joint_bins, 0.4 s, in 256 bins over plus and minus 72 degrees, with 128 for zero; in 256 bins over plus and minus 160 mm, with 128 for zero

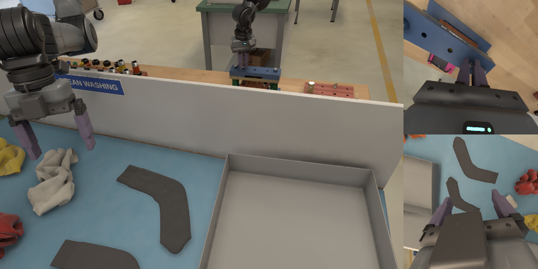R joints 25 -2 -1 92 -6 -103 7, 598 -221 386, 24 0 -97, 0 -100 0, 94. L joints -6 72 -97 122 19 -48 -108, -16 307 154, 0 0 -100, -10 -100 0, 12. Torso joints 786. Base. Camera 1017 15 727, -75 6 -66, 16 98 -9

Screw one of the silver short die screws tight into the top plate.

128 128 128 128 128 128 128 255 128 128 128 128 128 128 128 73 128 128 128 128
